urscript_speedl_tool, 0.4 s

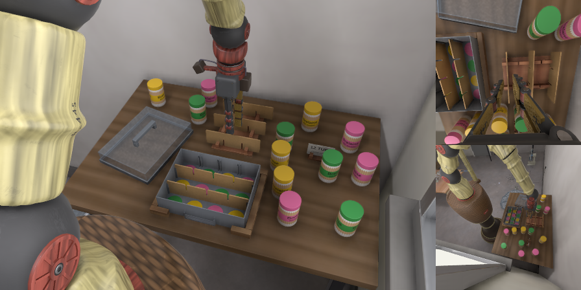R 11 668 713, 0 100 0, 31 0 95, 22. Base. Camera 766, -3 72 69, 100 4 0

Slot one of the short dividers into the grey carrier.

speedl(in_tool([-0.003, -0.004, 0.045, 0.00, 0.00, 0.00]), a=5)
rq_move(213)
set_base([0.000, 0.000, 0.000])
